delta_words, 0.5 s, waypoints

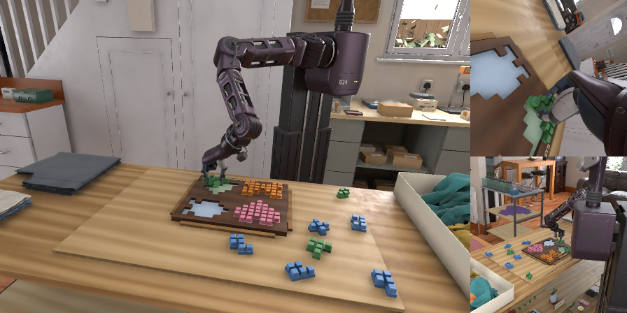R -54 368 765, 2 97 25, -100 0 9, 17, tips 13 18 104, 12 57 105, 6 38 53, -9 35 47, -18 35 43. Base. Camera 444, 1 36 93, 100 -3 0

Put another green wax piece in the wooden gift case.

R left 3 down 16 away 17 cw 5 close 15t501512498i502488497m500500501r500500500l500500500 B500500500
